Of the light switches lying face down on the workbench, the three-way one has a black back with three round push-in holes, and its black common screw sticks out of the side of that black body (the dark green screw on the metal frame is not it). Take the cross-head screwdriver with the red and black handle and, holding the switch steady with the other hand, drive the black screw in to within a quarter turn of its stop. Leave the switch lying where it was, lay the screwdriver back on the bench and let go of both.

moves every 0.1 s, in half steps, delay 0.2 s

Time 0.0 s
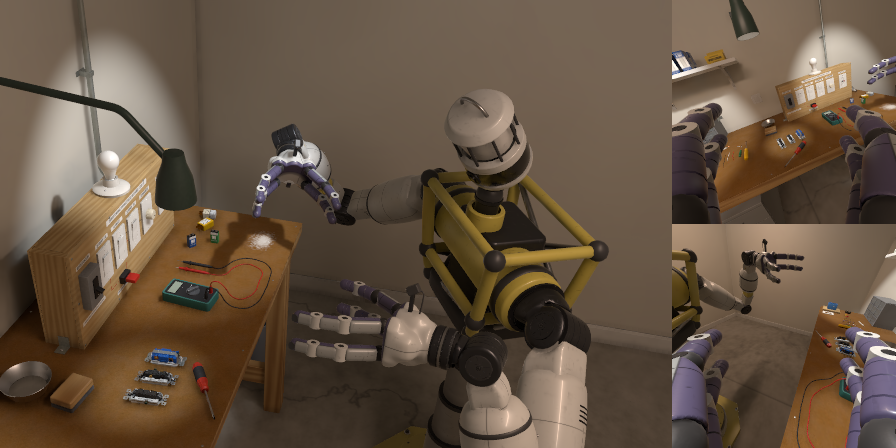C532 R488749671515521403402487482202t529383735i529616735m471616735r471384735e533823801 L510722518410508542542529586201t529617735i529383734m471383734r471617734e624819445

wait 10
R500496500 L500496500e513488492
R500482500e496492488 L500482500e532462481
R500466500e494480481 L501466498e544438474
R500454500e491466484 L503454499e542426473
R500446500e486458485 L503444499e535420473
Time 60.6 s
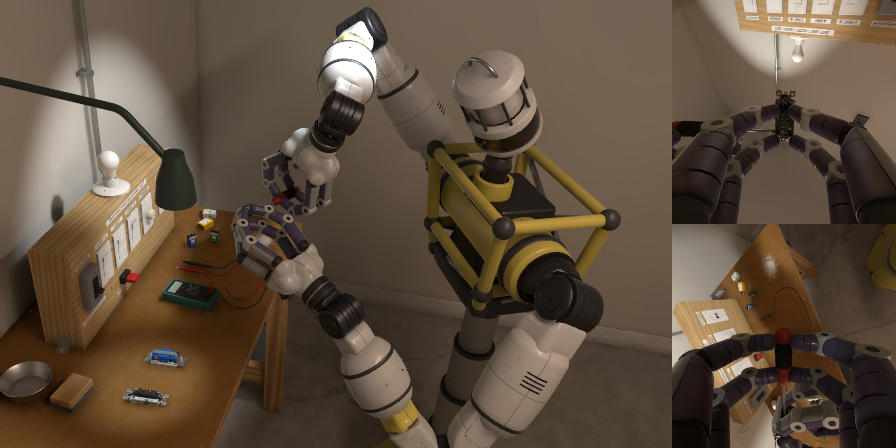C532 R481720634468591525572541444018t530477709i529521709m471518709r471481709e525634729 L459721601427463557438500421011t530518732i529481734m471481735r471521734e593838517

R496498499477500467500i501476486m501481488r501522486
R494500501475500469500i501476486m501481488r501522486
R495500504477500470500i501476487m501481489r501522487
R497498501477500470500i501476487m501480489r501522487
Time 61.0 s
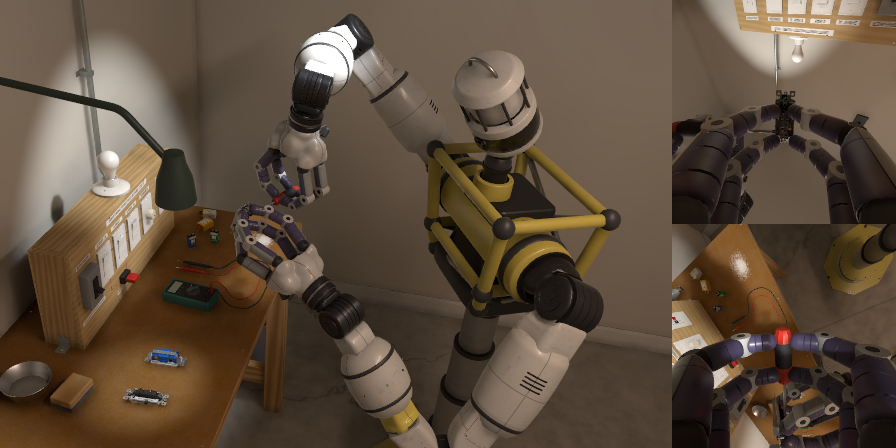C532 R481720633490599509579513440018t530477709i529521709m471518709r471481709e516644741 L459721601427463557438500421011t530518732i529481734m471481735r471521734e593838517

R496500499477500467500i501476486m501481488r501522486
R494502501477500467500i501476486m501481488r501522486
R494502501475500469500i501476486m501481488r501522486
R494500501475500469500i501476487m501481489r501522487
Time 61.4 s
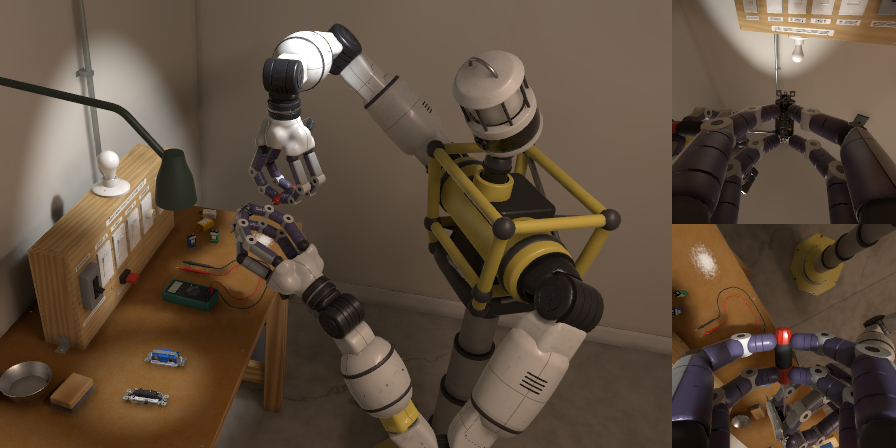C532 R482720633513599492579485441018t530477709i529521709m471518709r471481709e509655750 L459721601427463557438500421011t530518732i529481734m471481735r471521734e593838517

R496500499477500467500i501476487m501480489r501522487
R496502499477500467500i501476486m501481488r501522486e474554528
R494502501477500467500i501476486m501481488r501522486
R496500502478500468500i501476486m501481488r501522486
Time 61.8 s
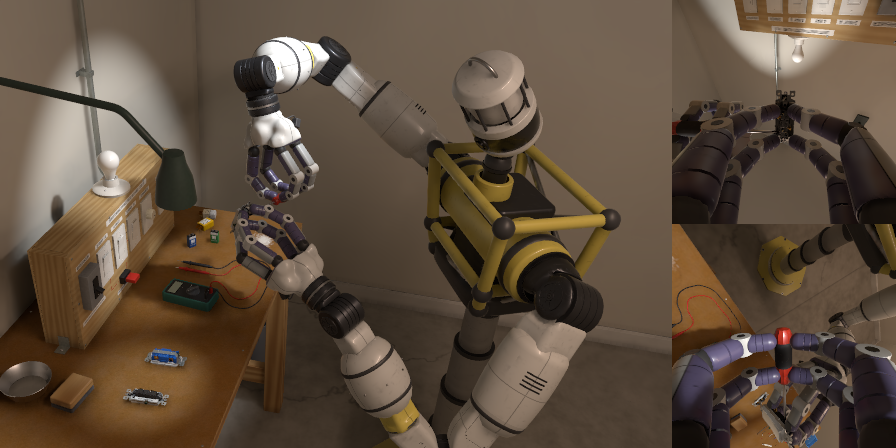C532 R482720632535590475572457446018t530477709i529521709m471518709r471481709e503667758 L459721601427463557438500421011t530517732i529481734m471481735r471521734e593838517

R496502499477500467500i501476486m501480488r501522486
R496504499477500467500i501476486m501481488r501522486
R496504499477500467500i501476486m501481488r501522486
R497502501477500467500i501476486m501481488r501522486
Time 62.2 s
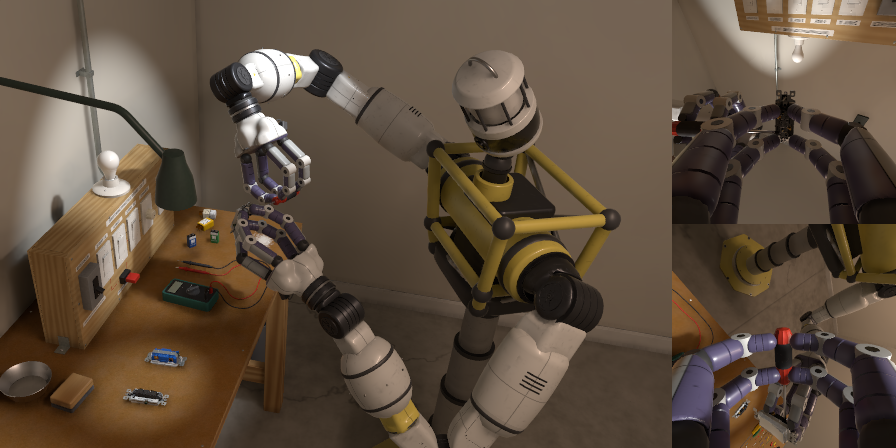C532 R483719632554575461560433456018t530477709i529521709m471518709r471481709e498680764 L459721601427463557438500421011t530517732i529481734m471481735r471521734e593838517

R496504499477500467500i501476486m501480488r501522486
R496504499477500467500i501476486m502481488r501522486
R497504501475500466500i501476486m502480488r501522486
R497502501475500466500i501476487m502481489r501522487
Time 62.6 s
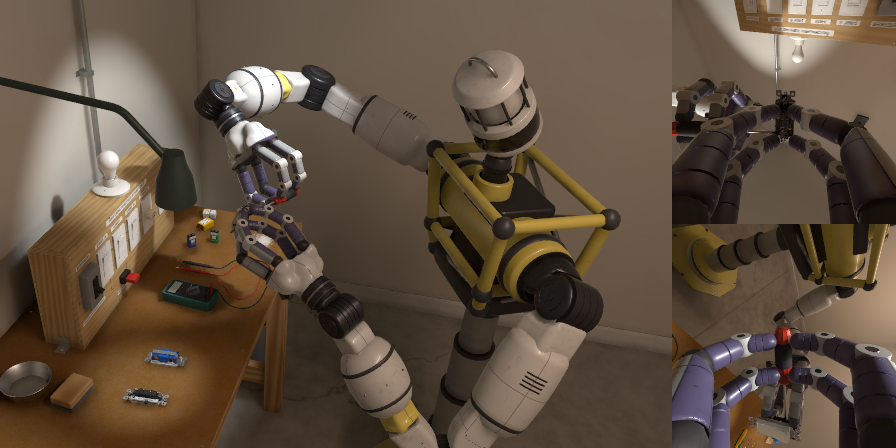C532 R483719632568553450543415469018t530477709i529521709m471518709r471481709e494695768 L459721601427463557438500421011t530518732i529481734m471481735r471521734e593838517

R496504499477500467500i501476486m502481488r501522486
R497504498477500467500i501476486m502480488r501522486
R498504499476500464500i501476486m502481488r501522486
R497504501475500466500i501476486m502480488r501522486
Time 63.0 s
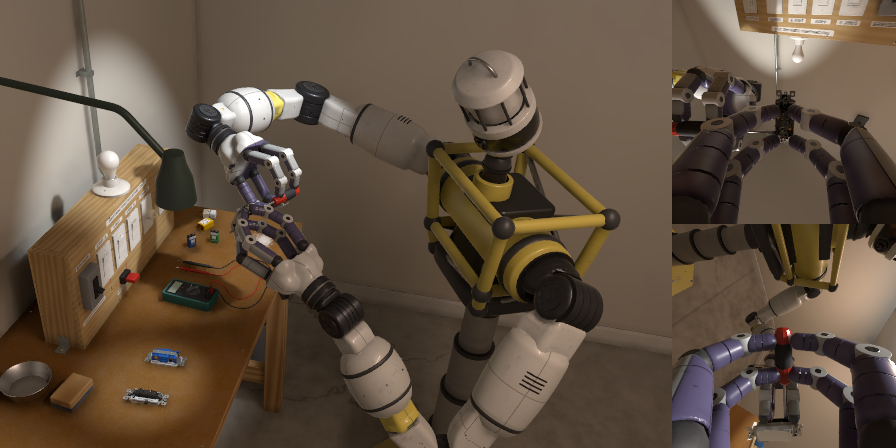C532 R483718632578527443522404485018t530477709i529521709m471518709r471481709e491710771 L459721601427463557438500421011t530518732i529481734m471481735r471521734e593838517

R498504499477500467500i501476486m502481488r501522486e493564503
R499504497477500467500i501476486m502481488r501522486
R499504497477500467500i501476487m502480489r501522487
R498504499475498466500i502476487m502480489r501522487
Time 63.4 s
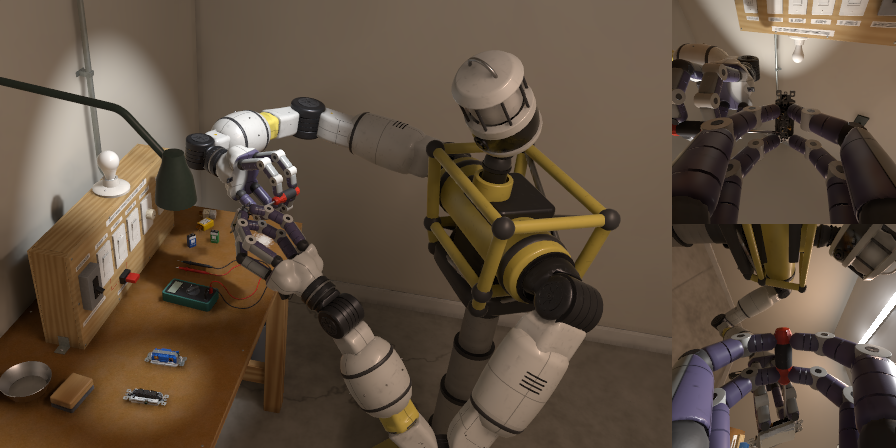C532 R483717632581498441500400503018t530477709i529521709m471518709r471481709e490724773 L459721601427463557438500421011t530517732i529481734m471481735r471521734e592838517

R497504498477498467500i502476486m502480488r502522486
R499504497477500467500i502476486m502481488r502522486
R501504498477500467500i502476486m502481488r502522486
R499504497479498471500i502476486m502481488r502522486
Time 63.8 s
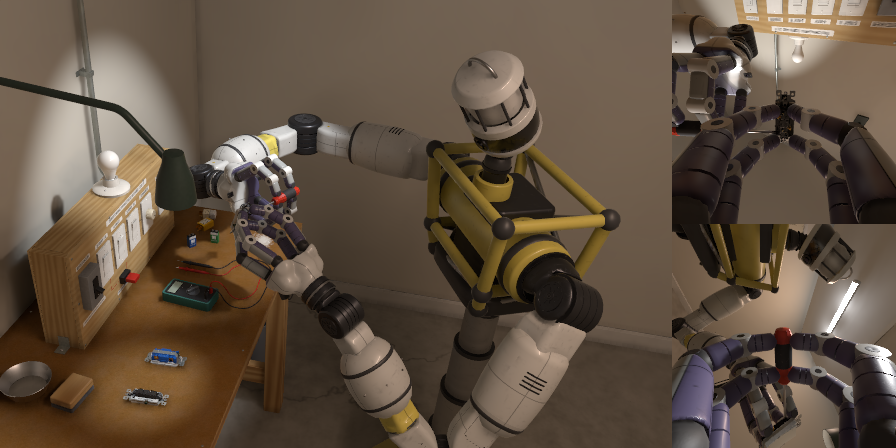C532 R483717632577469444477405520018t530477709i529521709m471518709r471481709e490739772 L459721601427463558438500421011t530517732i529481734m471481735r471521734e593838517

R498504496483498476500i502476486m502480488r502522486
R499502497487500479500i502476486m502481488r502522486
R501500498491500484500i502476486m502480488r502522486
Ri502476486m502481488r502522486
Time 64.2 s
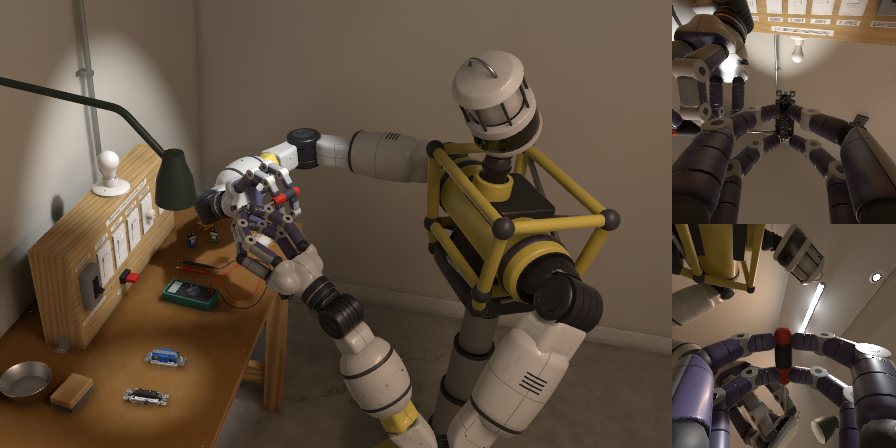C532 R483716632570449450461414532018t530477709i529521709m471518709r471481709e491751771 L459721601427463557438500421011t530517732i529481734m471481735r471521734e593838517

Ri502476487m502480489r502522487
Ri502476486m502480488r502522486
R498502499i502476486m502480488r502522486
Ri502476486m502480488r502522486
R498500499i502476486m502480488r502522486
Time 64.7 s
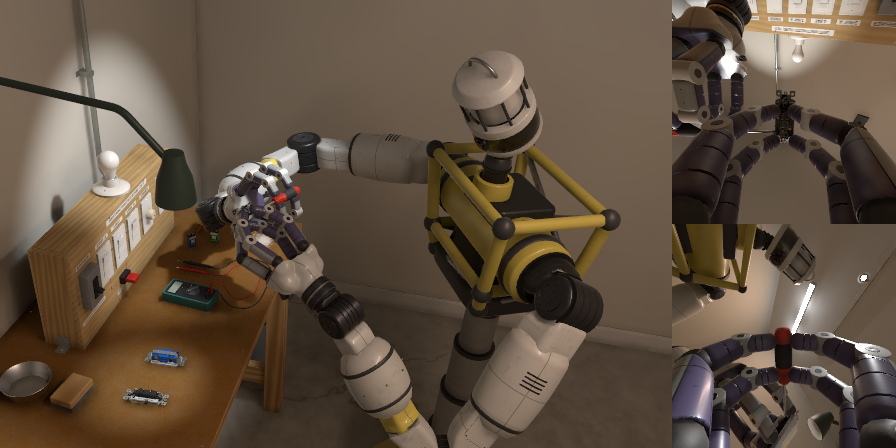C532 R483716632569446451458416534018t530477709i529521709m471518709r471481709e491752771 L459721601427463557438500421011t530518732i529481734m471481735r471521734e593838517

R502500501501500498500i502476486m502480488r502522486
R504500505i502476486m502480488r502522486
R506500509503500499500i502476486m502480488r502522486
R506500509507500507500i502476486m502481488r502522486
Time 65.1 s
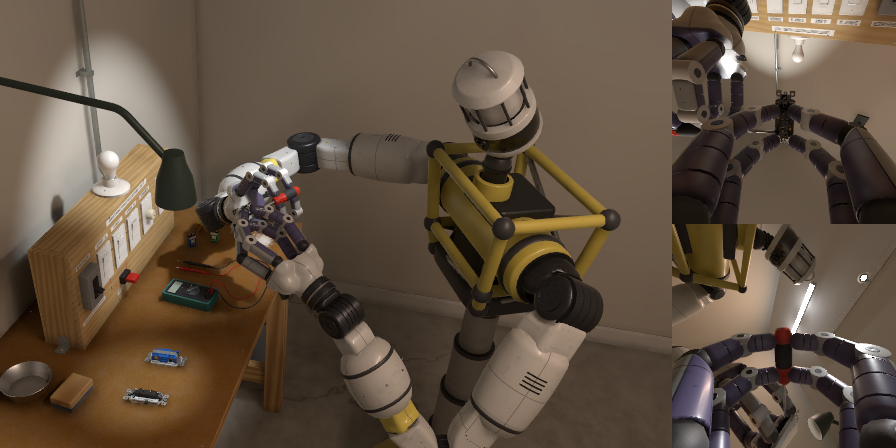C532 R483716632569446451458416534018t530477709i529521709m471518709r471481709e491753771 L460721601427463558438500421011t530517732i529481734m471481735r471521734e593838517

R504500508514500519500i502476486m502481488r502522486e498452513
R501496506523500530500i502476486m502481488r502522486
R499492502529500539500i502476487m502481489r502522487
R500492500535500548500i502476487m502481489r502522487e497408505
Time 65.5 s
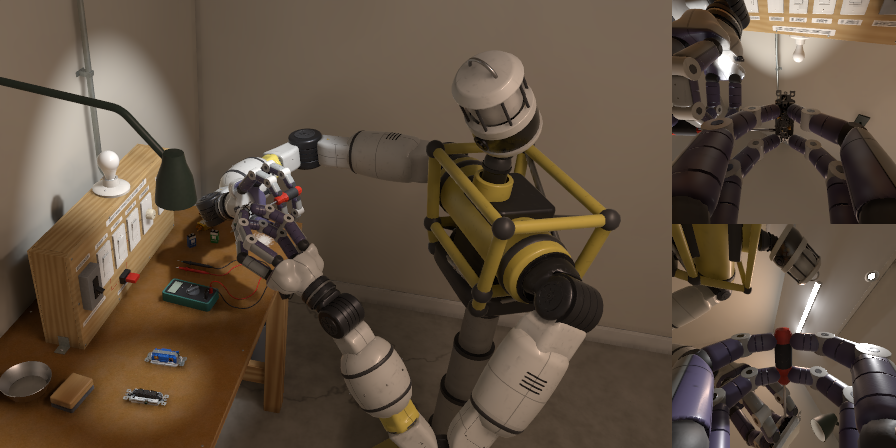C532 R484717634573456447465410527018t530477709i529521709m471518709r471481709e491744775 L460721602427463558438500422011t530517732i529481734m471481735r471521734e593838517

R500492500539500556500i502476486m502481488r502522486e499394502 Le500500500
R500490500544502559500i502476486m502481488r502522486
R501488498544502559500i502476486m502481488r502522486
R502490497543500561500i502476486m502481488r502522486
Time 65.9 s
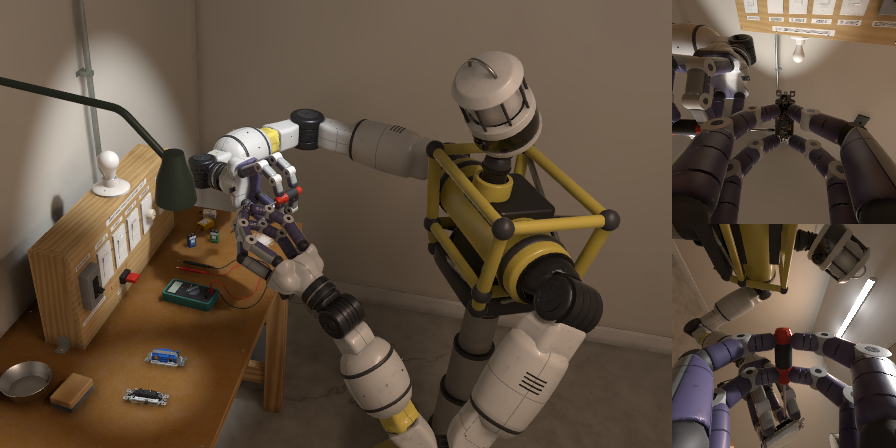C532 R484718634581498441499400502018t530477709i529521709m471518709r471481709e491723775 L460721602427463558438500422011t530517732i529481734m471481735r471521734e593838517

R502494497544500559500i502476486m502481488r502522486
R504492498545500562500i502476486m502481488r502522486
R507490497548500564500i502476486m502481488r502522486
R508492496548502564500i502476486m502481488r502522486e541356458
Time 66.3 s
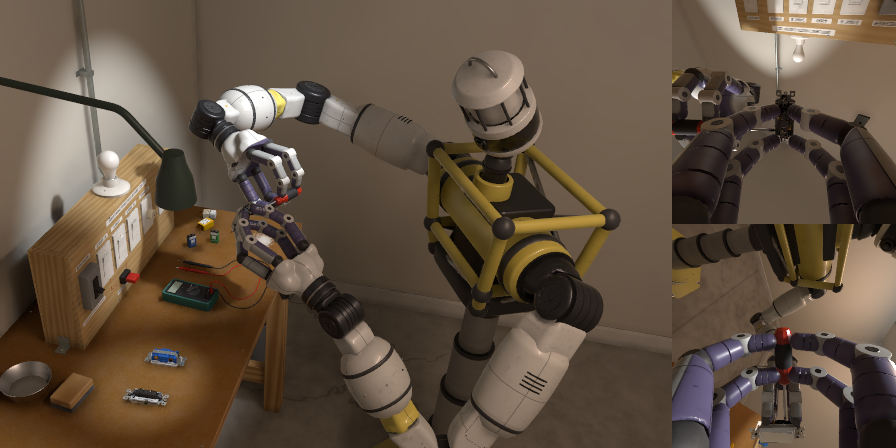C532 R484719634570549448539413470018t530477709i529521709m471518709r471481709e494696770 L460721602427463558438500422011t530517732i529481734m471481735r471521734e593838517

R509494494547502566500i502476486m502481488r502522486
R508496496549500567500i502476486m502481488r502522486
R509494494548500564500i502476486m502481488r502522486
R509498494546500563500i502476486m502481488r502522486
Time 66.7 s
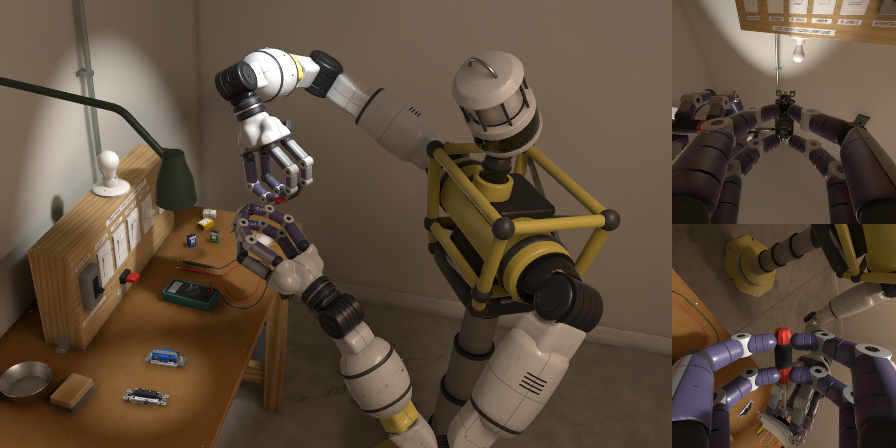C532 R483720635536589473571455446018t530477709i529521709m471518709r471481709e503668760 L460721602427463558438500422011t530517732i529481734m471481735r471521734e592838517

R508500496548500564500i502476486m502481488r502522486
R511500495548500564500i502476486m502481488r502522486
R510502492549500563500i502476486m502481488r502522486
R510506492548500562500i502476486m502480488r502522486e576412378
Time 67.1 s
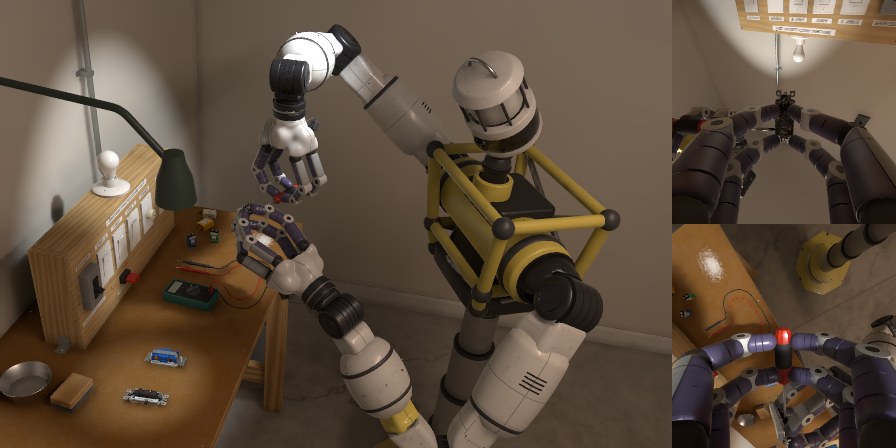C532 R482720635491599507578511439018t530477709i529521709m471518709r471481709e516644742 L460721602427463558438499422011t530517732i529481734m471481735r471521734e592838517

R509508494548498562500i502476486m502480488r502522486e580424368
R509506497544498557500i502476486m502480488r502522486e576444371
R508506498538500548500i502476486m502481488r502522486
R504508498530500538500i502476486m502481488r502522486
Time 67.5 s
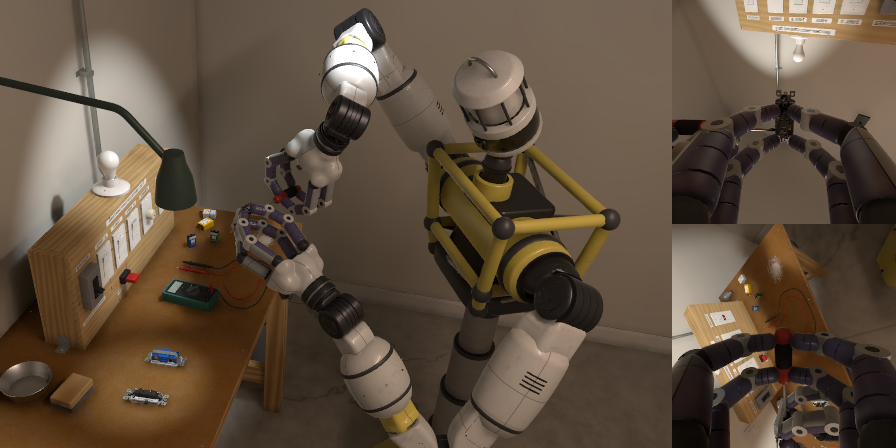C532 R482719636450577539560564452018t530477709i529521709m471518709r471481709e532629715 L460721602427463558438500422011t530517732i529481734m471481735r471521734e593838517

R504508498522500527500i502476486m502480488r502522486
R506504499515498517500i502476486m502480488r502522486
Ri502476486m502480488r502522486
Ri502476486m502480488r502522486
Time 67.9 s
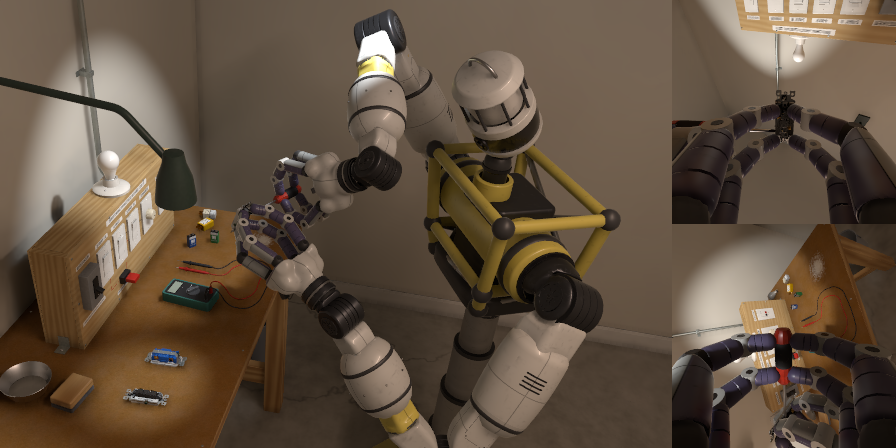C532 R481719636432551553540586467018t530477709i529521709m471518709r471481709e540625698 L460721602427463558438500422011t530517732i529481734m471481735r471521734e593838517

Ri502476486m502480488r502522486
R500502500i502476486m502480488r502522486
R498502499i502476486m502480488r502522486
R497500498i502476486m502480488r502522486
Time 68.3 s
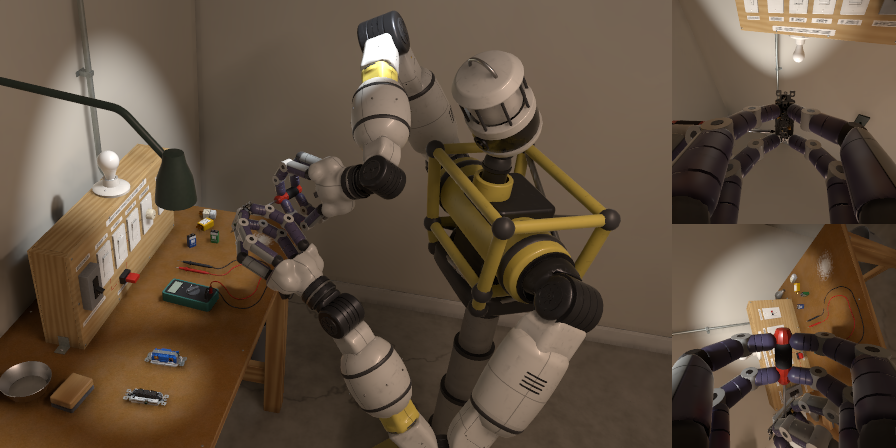C532 R481719636431550553539587469018t530477709i529521709m471518709r471481709e540625698 L460721602427463558438500422011t530517732i529481734m471481735r471521734e593838517

R495500497i502476486m502480488r502522486
R496500495i502476486m502480488r502522486
R496500495i502476486m502480488r502522486
R496500495i502476486m502480488r502522486
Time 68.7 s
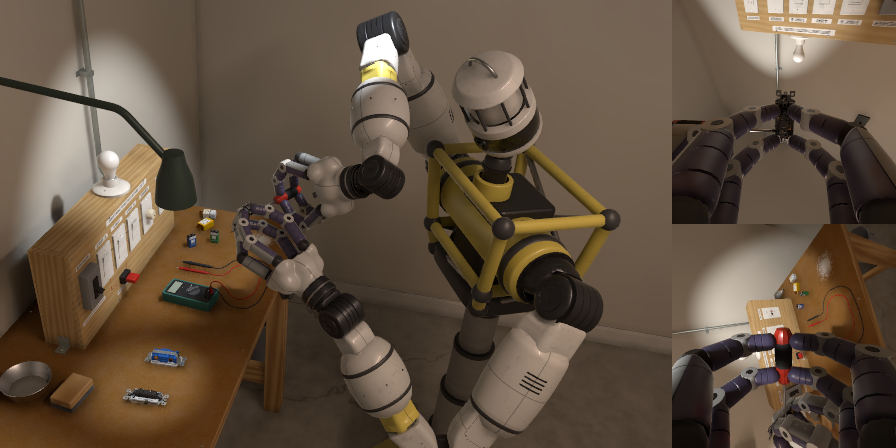C532 R481719636432550553539586469018t530477709i529521709m471518709r471481709e540626697 L460721602427463558438500422011t530517732i529481734m471481735r471521734e593838517

R496500495i502476486m502480488r502522486
Ri502476486m502481488r502522486
R498498496i502476486m502480488r502522486
Ri502476486m502480488r502522486
